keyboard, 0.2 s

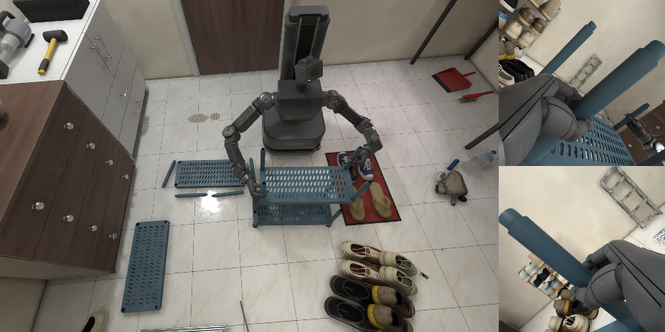R 53 1100 454, 95 0 -32, -32 0 -95, 3, tips 12 30 103, 18 47 104, 4 44 104, -9 37 47, -18 35 43. L 518 1102 647, -100 0 -7, -7 0 100, 3, tips 13 -31 103, 19 -48 104, 5 -44 104, -8 -37 48, -18 -35 43. Base. Camera 1559, -3 87 49, 100 3 0

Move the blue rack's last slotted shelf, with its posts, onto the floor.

R> x3 L> x3 B -16 -23 0.0
